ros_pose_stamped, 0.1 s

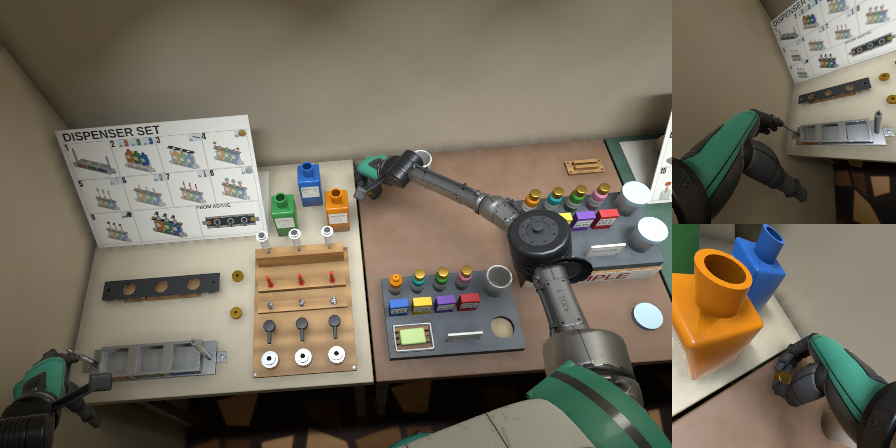R 693 -338 20, 0 0 -100, 100 0 0, 14, tips 16 32 124, 24 58 124, 6 63 125, -10 41 58, -21 40 53. L 534 357 240, 1 0 -100, -100 0 -1, 96, tips 15 12 123, 21 -106 124, 4 -106 125, -13 -107 122, -28 -104 102. Base. Camera 133 65 1056, 44 -24 -87, -55 -83 -6
right_pose: {position: {x: 0.6930, y: -0.3383, z: 0.0204}, orientation: {x: -0.708, y: -0.706, z: 0.001, w: 0.001}}
right_gripper: {position: 0.0137}
right_thumb: {thumb_x: 0.0161, thumb_y: 0.0316, thumb_z: 0.1237}
right_index: {index_x: 0.0235, index_y: 0.0580, index_z: 0.1237}
right_middle: {middle_x: 0.0057, middle_y: 0.0626, middle_z: 0.1254}
right_ring: {ring_x: -0.0095, ring_y: 0.0405, ring_z: 0.0580}
right_little: {little_x: -0.0213, little_y: 0.0402, little_z: 0.0527}
left_pose: {position: {x: 0.5335, y: 0.3573, z: 0.2403}, orientation: {x: -0.707, y: 0.707, z: -0.004, w: 0.002}}
left_gripper: {position: 0.0960}
left_thumb: {thumb_x: 0.0151, thumb_y: 0.0120, thumb_z: 0.1231}
left_index: {index_x: 0.0211, index_y: -0.1057, index_z: 0.1242}
left_middle: {middle_x: 0.0040, middle_y: -0.1062, middle_z: 0.1253}
left_ring: {ring_x: -0.0125, ring_y: -0.1069, ring_z: 0.1215}
left_little: {little_x: -0.0281, little_y: -0.1044, little_z: 0.1022}
base: {forward: 0.0000, left: 0.0000, turn_left: 0.000}

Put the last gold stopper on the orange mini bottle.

right_pose: {position: {x: 0.6785, y: -0.3318, z: 0.0450}, orientation: {x: -0.708, y: -0.706, z: 0.004, w: 0.004}}
right_gripper: {position: 0.0001}
right_thumb: {thumb_x: 0.0154, thumb_y: 0.0399, thumb_z: 0.1212}
right_index: {index_x: 0.0233, index_y: 0.0566, index_z: 0.1231}
right_middle: {middle_x: 0.0056, middle_y: 0.0556, middle_z: 0.1232}
right_ring: {ring_x: -0.0100, ring_y: 0.0414, ring_z: 0.0568}
right_little: {little_x: -0.0212, little_y: 0.0410, little_z: 0.0519}
left_pose: {position: {x: 0.5335, y: 0.3573, z: 0.2405}, orientation: {x: -0.707, y: 0.707, z: -0.004, w: 0.002}}
